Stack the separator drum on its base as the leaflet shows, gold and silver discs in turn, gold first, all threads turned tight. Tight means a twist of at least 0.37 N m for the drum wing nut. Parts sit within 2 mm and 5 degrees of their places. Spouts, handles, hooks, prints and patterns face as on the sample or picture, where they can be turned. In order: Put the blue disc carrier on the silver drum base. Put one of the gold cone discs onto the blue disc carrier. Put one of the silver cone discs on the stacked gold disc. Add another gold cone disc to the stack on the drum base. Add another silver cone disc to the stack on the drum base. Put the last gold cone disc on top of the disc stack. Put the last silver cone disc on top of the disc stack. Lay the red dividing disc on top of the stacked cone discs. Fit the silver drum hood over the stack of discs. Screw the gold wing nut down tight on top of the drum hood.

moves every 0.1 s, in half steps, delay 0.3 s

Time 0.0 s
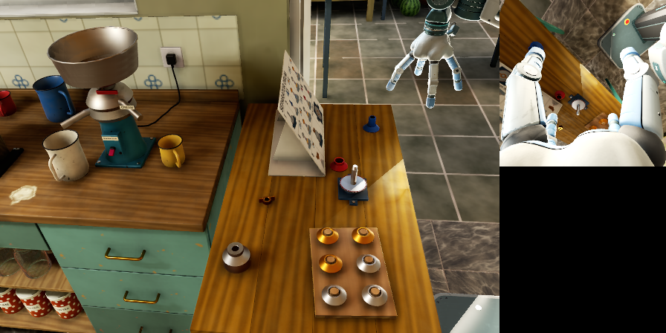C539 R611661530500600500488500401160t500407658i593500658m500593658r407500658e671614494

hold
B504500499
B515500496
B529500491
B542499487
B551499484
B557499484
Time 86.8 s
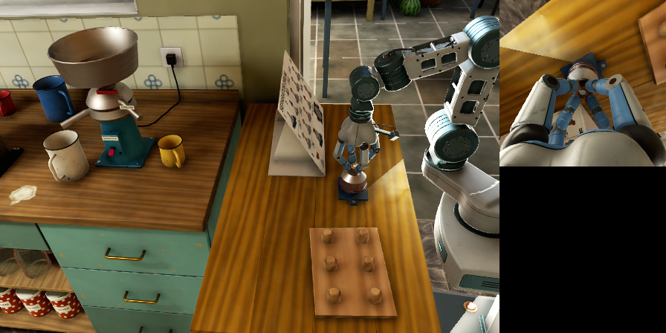C539 R559703498500600500402500482022t500480657i520500656m500521657r481500656e627613493

R500454500t500483500i516500500m500516500r484500501
R500440500t500478500i522500500m500522500r478500501
R500432500t500483500i519500501m500517500
R500440500
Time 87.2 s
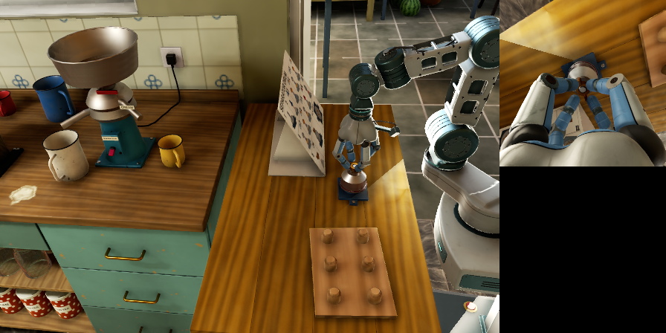C539 R559700498500600500403500477029t500476657i522500657m500525657r478500656e628613493

R500458500r495500500
R500480500
R500494500
hold
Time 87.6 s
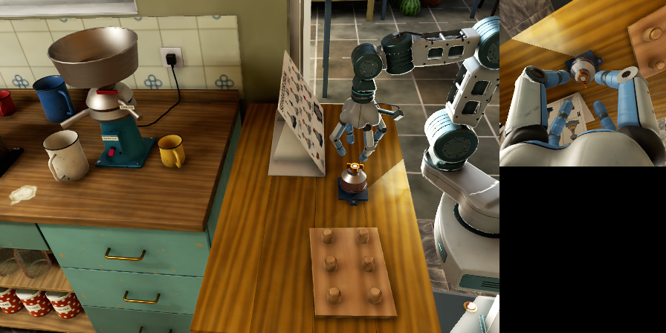C539 R559687498500600500403500478069t500456657i543500657m500544657r458500657e631614492

hold
hold
hold
hold
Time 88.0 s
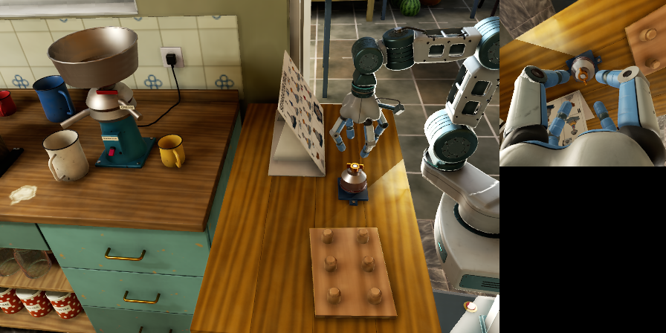C539 R559684498500600500403500478070t500456657i544500658m500544657r456500657e631614492

hold
hold
hold
hold
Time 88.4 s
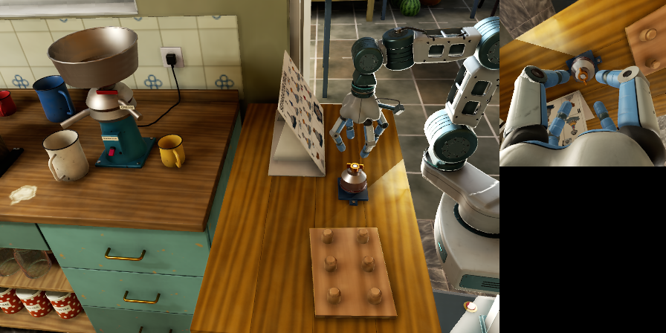C539 R559684498500600500403500477070t500456657i544500658m500545657r456500657e631614492

hold
hold
hold
hold
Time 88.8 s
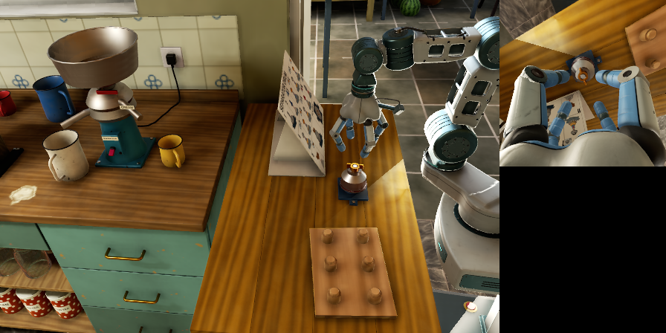C539 R559684498500600500403500477070t500456657i544500658m500544657r456500657e631614492

done
